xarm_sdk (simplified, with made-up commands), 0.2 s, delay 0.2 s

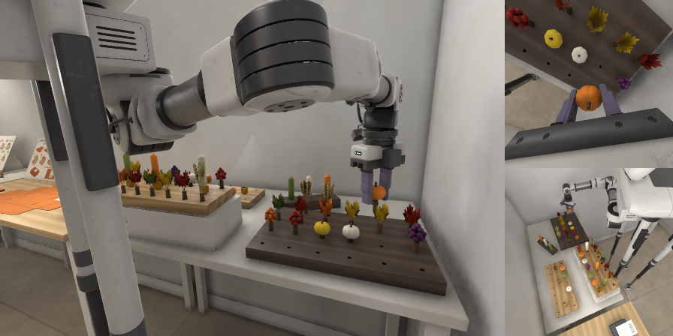R 617 -316 173, 0 0 -100, 93 -36 0, 39. Base. Camera 49 -531 382, 65 72 -23, 73 -68 -5
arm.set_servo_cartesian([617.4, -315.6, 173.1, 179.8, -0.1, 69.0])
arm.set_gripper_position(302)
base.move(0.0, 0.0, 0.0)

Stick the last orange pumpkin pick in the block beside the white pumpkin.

arm.set_servo_cartesian([615.1, -171.9, 176.6, 180.1, -0.5, 69.0])
arm.set_gripper_position(262)
